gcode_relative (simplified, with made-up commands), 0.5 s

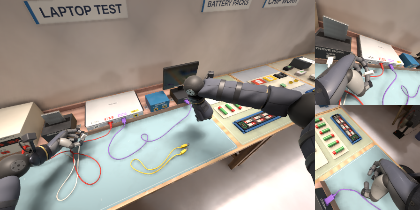R 579 -191 934, 53 6 -84, -54 -75 -39, 11, tips 18 28 106, 17 65 108, 7 43 75, -10 40 66, -21 40 59. L 435 337 902, 37 -79 -50, -87 -48 13, 0, tips 17 -36 106, 21 -55 108, 6 -45 63, -10 -42 56, -22 -41 51. Base. Camera 133 3 1403, 72 2 -69, 3 -100 0

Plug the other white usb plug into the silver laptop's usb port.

T2 G91 G1 X9.5 Y-11.0 Z0.3 A-17.1 B10.2 C-1.0 S0.0
